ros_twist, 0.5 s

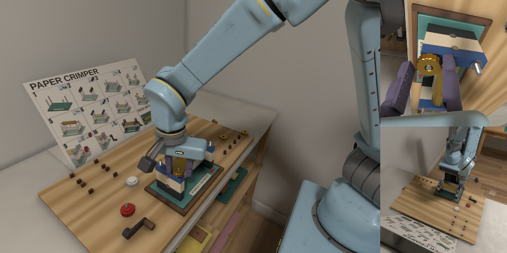R 454 204 933, 0 0 -100, 91 40 0, 37. Camera 207 479 1277, 50 -69 -52, -81 -59 2

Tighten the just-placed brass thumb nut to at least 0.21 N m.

twist: {linear: {x: -0.030, y: 0.019, z: 0.001}, angular: {x: -0.01, y: 0.02, z: 2.19}}
gripper: {position: 0.037}
